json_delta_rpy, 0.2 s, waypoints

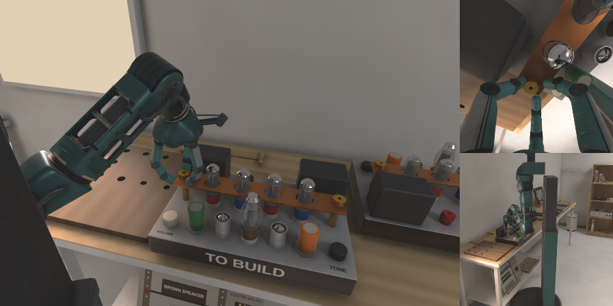R 246 -212 139, 1 -1 -100, -92 38 -1, 33, tips 0 -28 154, 20 11 152, -20 12 153. Base. Camera -251 -203 497, 83 -19 -52, -21 -98 2

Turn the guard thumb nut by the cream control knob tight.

{"arm": {"position": {"x": -3.1, "y": -16.8, "z": -0.5}, "rotation": {"roll": 0.1, "pitch": 0.3, "yaw": -0.3}, "grip": 0.20, "thumb": {"thumb_x": 0.0, "thumb_y": 5.8, "thumb_z": -1.8}, "index": {"index_x": 0.6, "index_y": -0.1, "index_z": 0.5}, "middle": {"middle_x": 0.4, "middle_y": -0.2, "middle_z": -0.3}}}
